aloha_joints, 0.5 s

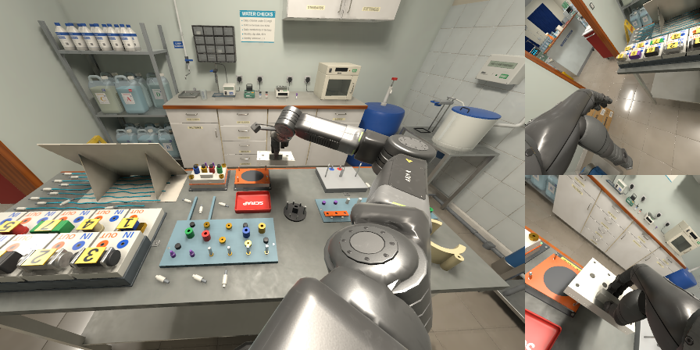R joints 63 89 -57 101 56 -73 60, 434 -577 183, 3 -3 -100, 71 -70 5, 7, tips 16 37 123, 22 59 126, 6 58 126, -10 41 57, -22 40 52. L joints 74 103 -23 100 103 -102 5, 260 521 423, 0 0 -100, -100 0 0, 96, tips 15 12 123, 21 -106 124, 4 -106 125, -13 -107 122, -28 -104 102. Torso joints 322. Base. Head -48 38. Camera 58 -65 576, 52 -59 -62, -74 -67 2
[1.298, 1.792, -0.399, 1.749, 1.794, -1.778, 0.092, 1.00, 0.015, 0.012, 0.123, 0.021, -0.106, 0.124, 0.004, -0.106, 0.125, -0.013, -0.107, 0.122, -0.028, -0.104, 0.102, 1.094, 1.545, -0.994, 1.758, 0.982, -1.275, 1.050, 0.07, 0.016, 0.037, 0.123, 0.022, 0.059, 0.126, 0.006, 0.058, 0.126, -0.010, 0.041, 0.057, -0.022, 0.040, 0.052, 0.322, 0.000, 0.000, 0.000, -0.841, 0.655]

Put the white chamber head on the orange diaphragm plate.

[1.299, 1.794, -0.401, 1.750, 1.796, -1.777, 0.092, 1.00, 0.015, 0.012, 0.123, 0.021, -0.106, 0.124, 0.004, -0.106, 0.125, -0.013, -0.107, 0.122, -0.028, -0.104, 0.102, 1.099, 1.246, -0.988, 1.666, 0.748, -1.389, 1.175, 0.00, 0.020, 0.075, 0.101, 0.019, 0.032, 0.113, 0.005, 0.033, 0.110, -0.011, 0.042, 0.056, -0.022, 0.042, 0.051, 0.322, 0.000, 0.000, 0.000, -0.840, 0.655]
